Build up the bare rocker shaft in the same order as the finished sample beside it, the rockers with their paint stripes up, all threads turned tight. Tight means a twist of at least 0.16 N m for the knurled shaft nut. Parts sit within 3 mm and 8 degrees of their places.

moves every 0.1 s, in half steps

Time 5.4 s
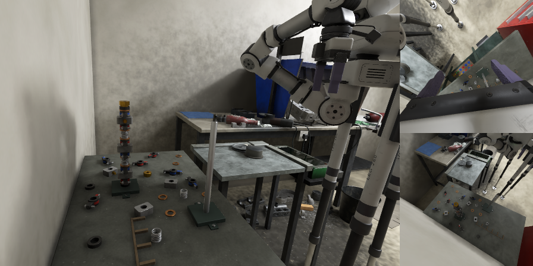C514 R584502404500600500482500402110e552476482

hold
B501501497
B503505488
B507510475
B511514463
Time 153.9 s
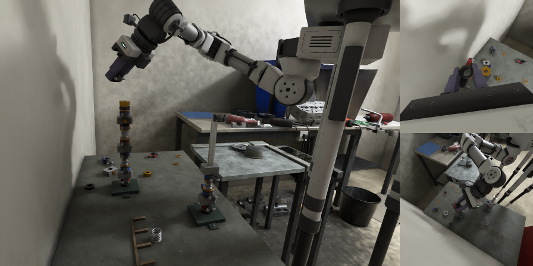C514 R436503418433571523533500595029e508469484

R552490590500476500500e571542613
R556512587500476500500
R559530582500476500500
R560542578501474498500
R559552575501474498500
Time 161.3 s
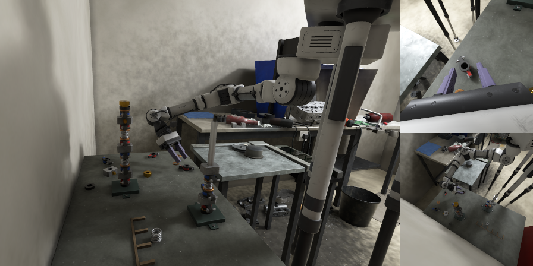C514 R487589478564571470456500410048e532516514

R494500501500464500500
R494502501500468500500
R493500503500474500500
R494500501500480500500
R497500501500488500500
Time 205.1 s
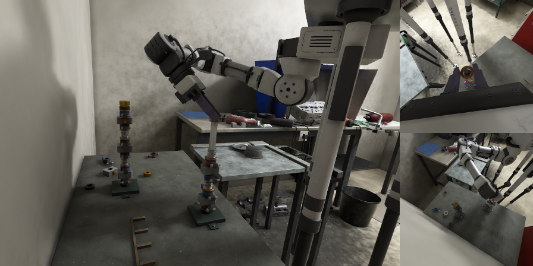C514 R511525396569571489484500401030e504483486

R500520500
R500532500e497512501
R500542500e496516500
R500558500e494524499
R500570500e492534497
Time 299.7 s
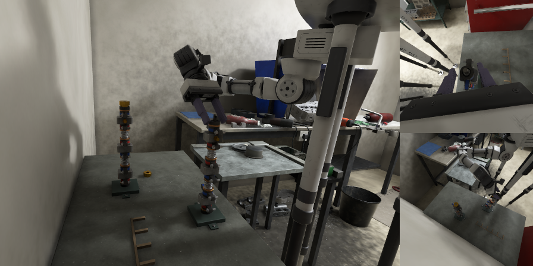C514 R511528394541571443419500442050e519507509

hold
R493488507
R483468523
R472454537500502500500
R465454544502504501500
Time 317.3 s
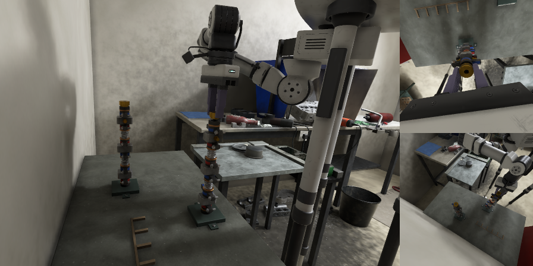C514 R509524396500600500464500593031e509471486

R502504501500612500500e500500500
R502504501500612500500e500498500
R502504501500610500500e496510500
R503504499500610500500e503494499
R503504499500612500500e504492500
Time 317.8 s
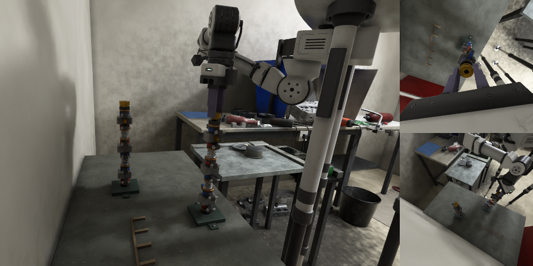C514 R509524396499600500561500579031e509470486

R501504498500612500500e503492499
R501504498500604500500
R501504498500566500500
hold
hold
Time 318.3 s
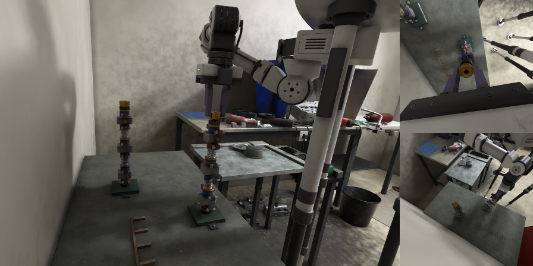C514 R509524396499600501595500531031e511466486

hold
R501504498498500499513
hold
R501504498500500500500
hold
hold
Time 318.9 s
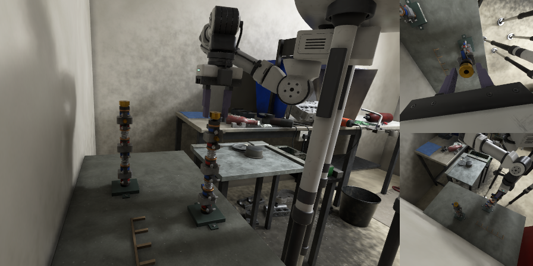C514 R510524396499600500595500531044e511466486

hold
hold
R499496502
R499496502500476500500
R499498502500432500500e484536499
R500500500500400500500
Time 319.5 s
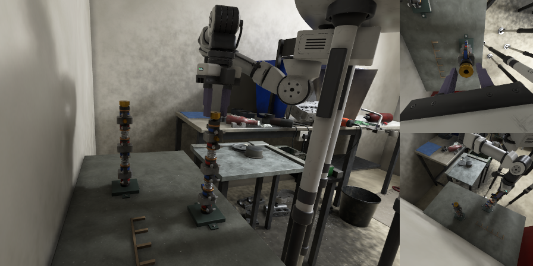C514 R509524396500600500580500560044e509469486

R498500499500392500500
R500500500500390500500e476554492
R500500500500390500500
R500502500500390500500e495512497
R500502500502390501500
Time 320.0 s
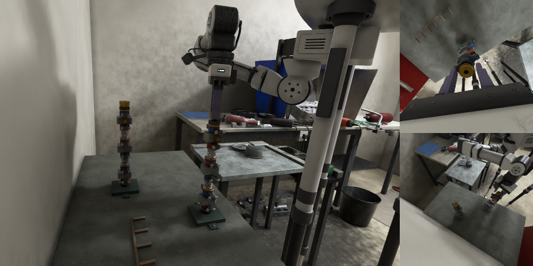C514 R509524396500600500490500600044e505480485

R500500500501388503500e502496501
R500500500500388500500e500502500
R500500500500390500500e503492502
R500500500500390500500e498504499
R500500500500390500500e502496501
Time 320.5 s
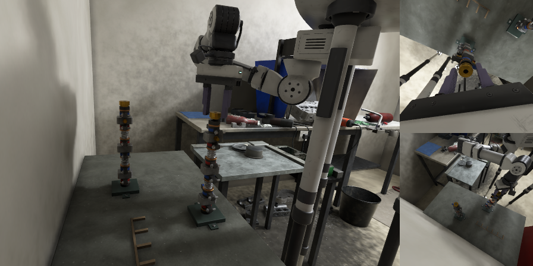C514 R509524396499600500410499543044e505480484

R500500500500390500500e500502500
R500500500500390500500e502496501
R500500500500388500500e498506499
R500500500500390500500e502498501
R500500500500390500500e500502500
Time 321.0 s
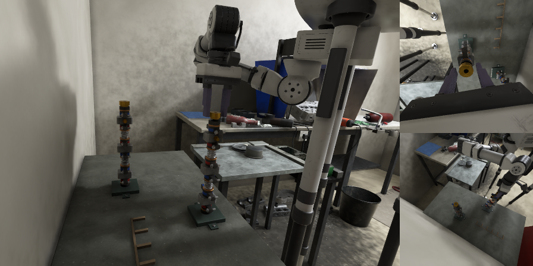C514 R509524396499600500417499445044e505480485

R500500500500390500500e502496501
R500500500500388500500e498506496
R500500500502390501500e501494498
R500500500502390501500e498502499
R500500500500390500500e502496501
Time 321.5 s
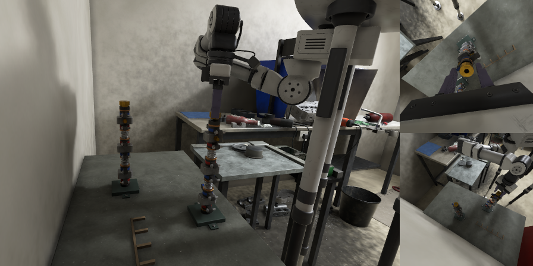C514 R509524396499600500504500400044e505480484

R500500500501388498500
R500500500500390500500e499502497
R500500500500390500500e500502500
R500500500502390501500
R500500500500388500500
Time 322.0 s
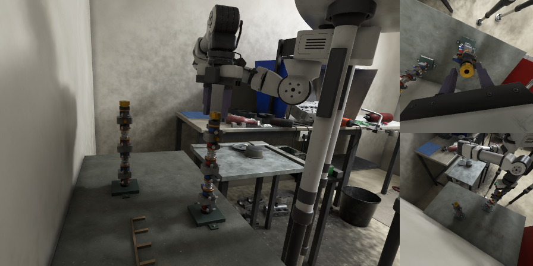C514 R509523396499600500588501452044e504483484

R500500500500414500500
R500500500500458500500
R500500500
hold
R500500500500500500480
R500500500
hold
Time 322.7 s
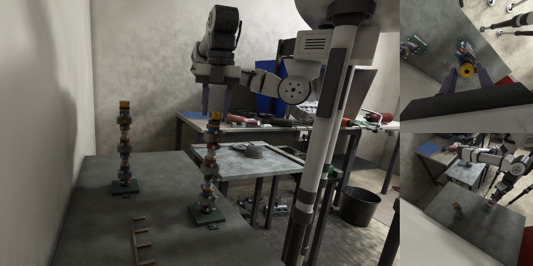C514 R509523396500600500598500480044e502488483

hold
hold
hold
hold
R497500501502502501492
hold
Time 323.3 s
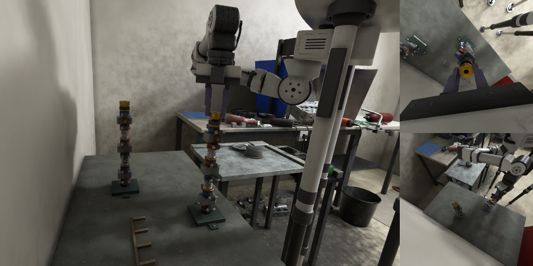C514 R510524396500600500598500480031e502488483

hold
R497502501
R497502501499508502500
R497504501500546500500
R497504501500586500500
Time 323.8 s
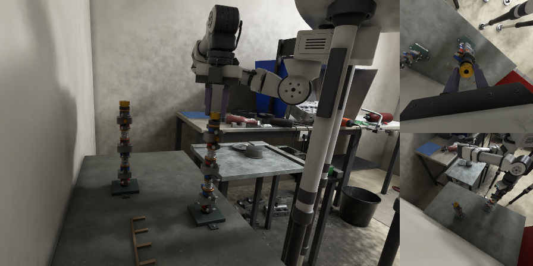C514 R510524396500600500591500458031e503486483

R497504501500606500500
R497504501500612500500
R497502501500614500500
R497502501500614500500
R497502501500612500500
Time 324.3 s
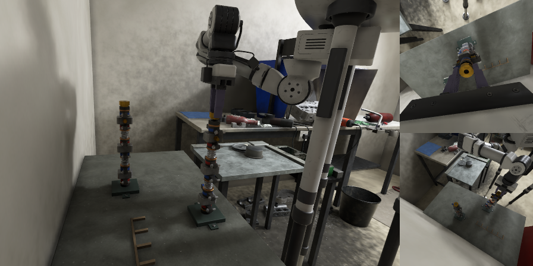C514 R510524396500600500512500401031e507475485

R497502501500612500500e512472503
R497502501500612500500e504490500
R497502501500612500500e500502500
R497502501500614500500e502496501
R499502502500614500500e501498498
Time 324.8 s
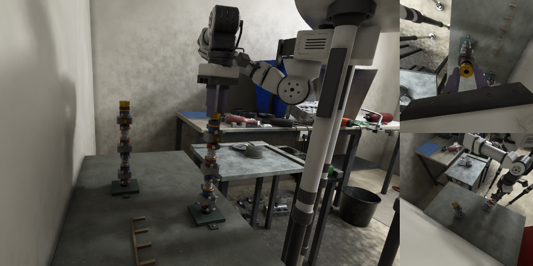C514 R510524396499600500421499439031e509471486

R499502502500612500500e497506501
R499502502500612500500e500502500
R499502502500612500500e497508501
R499502502500612500500e502498501
R499502502500612500500e500500500
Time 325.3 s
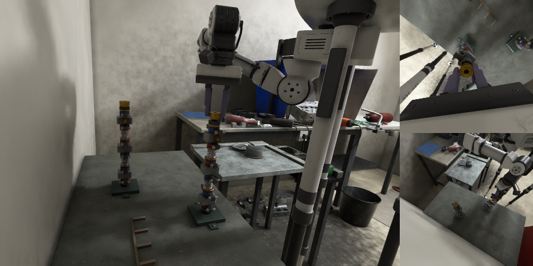C514 R509524396499600500407499536031e509471486

R499502502500612500500e500500500
R499502502500610500500e498506503
R499502502500610500500e502496504
R499502502500612500500e500500500
R499502502500612500500e497506501
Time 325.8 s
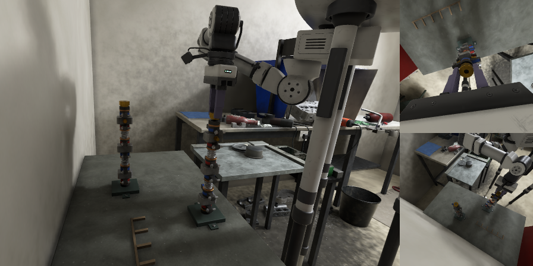C514 R509524396499600500483500599031e509471486

R499502502500610500500e501500503
R499502502500610500500e501500503
R499502502500612500500e503496502
R500502500500612500500e507486504
R500500500500610500500e504492505
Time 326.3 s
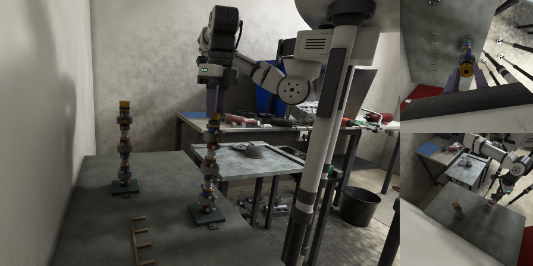C514 R509524396500600501576500565031e509469486

R500500500499602502500e508486503
R500500500499566502500
hold
hold
hold
R500500500500500500513
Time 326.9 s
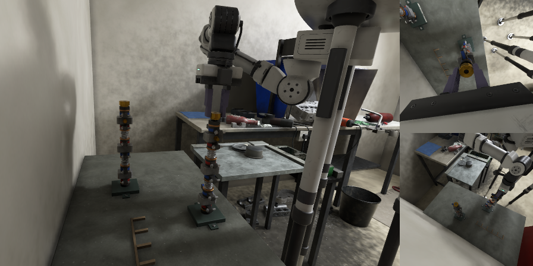C514 R509524396500600500595500531031e511467486

hold
hold
hold
hold
hold
R500500500500476500500
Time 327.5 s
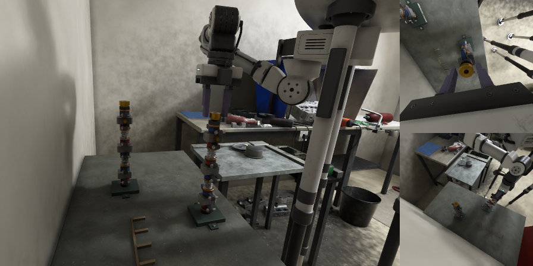C514 R509524396499600500595500531044e511467486

R500500500500432500500
R500500500500400500500e477550500
R497502501500390500500
R498502499500390500500
R500500500500390500500
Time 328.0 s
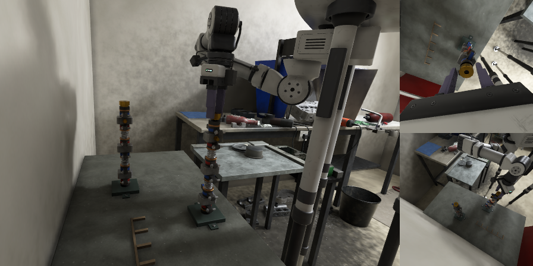C514 R509524396500600500540500592044e506478485

R500498500500390500500e494516499
R500500500500390500500
R500500500500388500500e501496498
R500502500500388500500
R500500500499390502500e503492502
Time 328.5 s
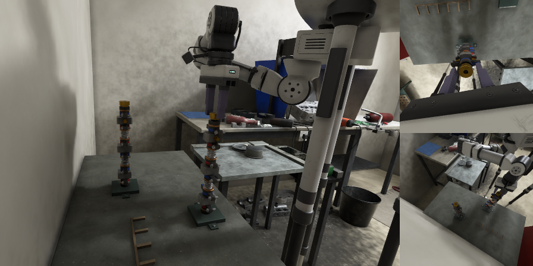C514 R509524396500600500442500581044e504481484

R502500501500390500500e502498501
R502500501502390501500e502494501
R500500500500390500500e498504499
R498500499500390500500e502494501
R500500500500388500500e500502500
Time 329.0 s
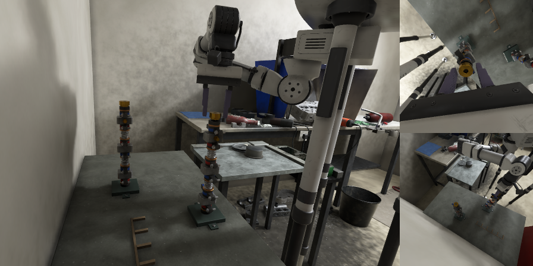C514 R509524396499600500400499493044e505480484

R500500500500388500500e502496501
R500500500500390500500e498504499
R500500500500390500500e502496501
R500500500500390500500
R500500500500390500500e500502500
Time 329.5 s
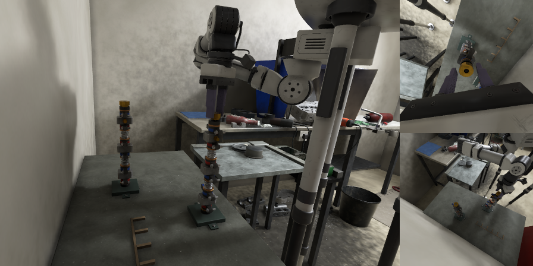C514 R509524396499600500455500411044e504481484

R500500500500390500500e500502500
R500500500502390501500e501494498
R500500500500388500500e499502497
R500500500500388500500e502496501
R500500500500390500500e500500500
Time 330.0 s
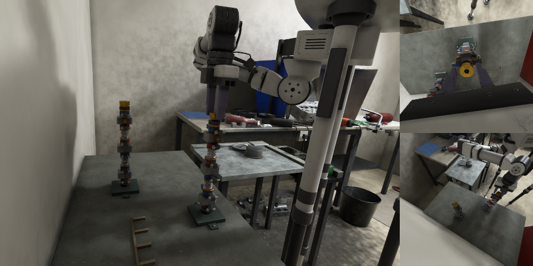C514 R509524396500600500553500415044e505481485

R500500500502390501500
R500500500502390501500
R500500500500414500500
R500500500500458500500
hold
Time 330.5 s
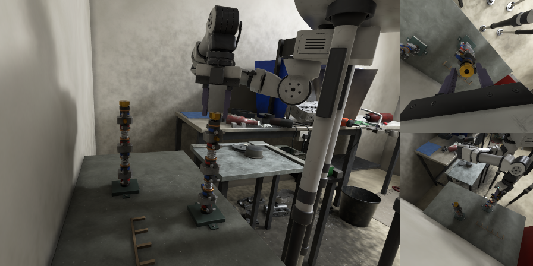C514 R509524396500600500598500479044e502488483

hold
R500500500500500500480
hold
hold
hold
hold
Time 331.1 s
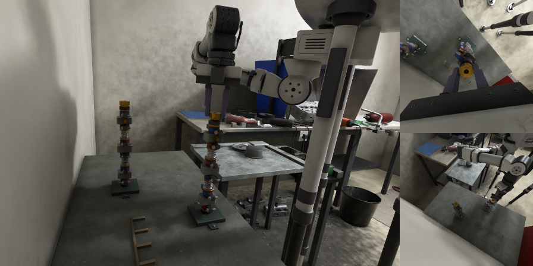C514 R510524396499600500598501480031e502488483

hold
hold
R497500501500500500492
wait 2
R497502501
R497504501500508500500
R497504501500546500500
R497504501500588500500
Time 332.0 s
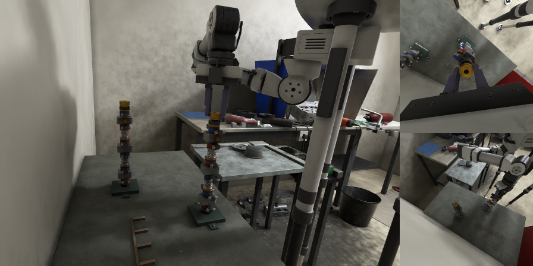C514 R510524396499600500591500458031e503486483

R497504501500608500500
R497504501500612500500
R497504501500612500500
R497504501500612500500
R497504501500612500500
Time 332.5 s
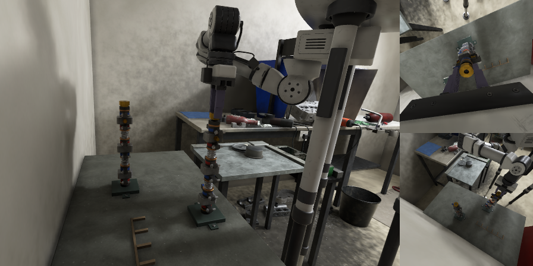C514 R510524396499600500512500401031e507474485

R497504501500612500500e511476505
R497504501500612500500e503492502
R497502501500612500500e499502502
R499502502500614500500e503496502
R499502502500614500500e502500501
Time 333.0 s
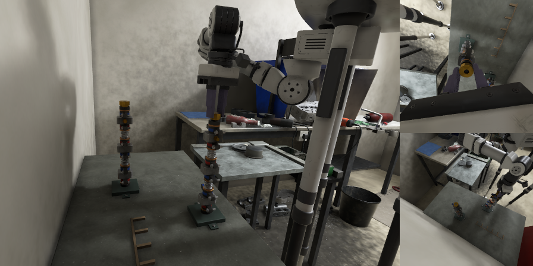C514 R510524396500600500421500439031e509471486

R499502502500612500500e497506501
R499502502500612500500e499502502
R499502502500612500500e501500503
R499502502500612500500e503496502
R499502502500612500500e499504502
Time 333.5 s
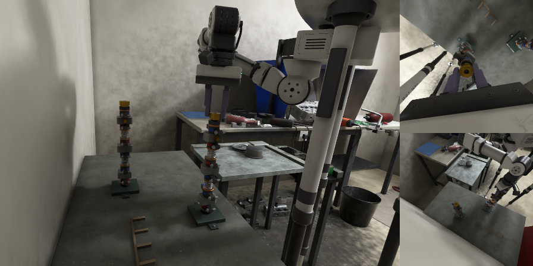C514 R509524396500600500407500536031e509471486

R499502502500612500500e503494502
R499502502500612500500e499502502
R499502502500610500500e499504502
R499502502500610500500e499506502
R499502502500612500500e503496502
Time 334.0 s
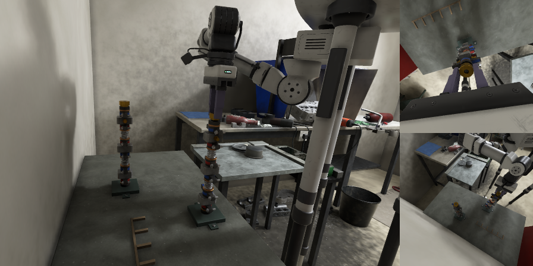C514 R509524396500600500483500599031e509471486

R499502502500612500500e502498501
R499502502500610500500e497506501
R499502502500610500500e499502502
R499502502500612500500e511478502
R499502502500612500500e506488501
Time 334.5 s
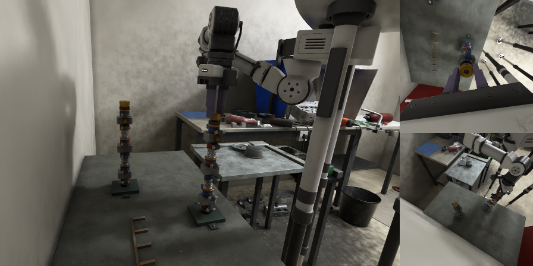C514 R509524396500600500576500565031e510469486

R500502500500602500500e504490500
R499502502500564500500
R500502500500524500500
hold
hold
R499502502500500500513
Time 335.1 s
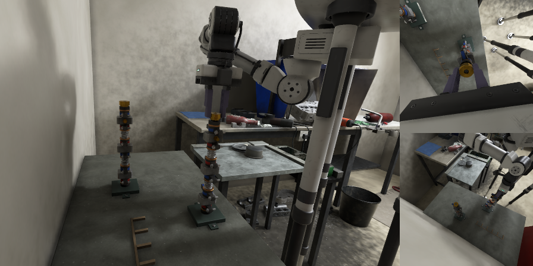C514 R509524396500600500595500531031e510467486

hold
hold
hold
R501500498500492500500
R501498498500454500500
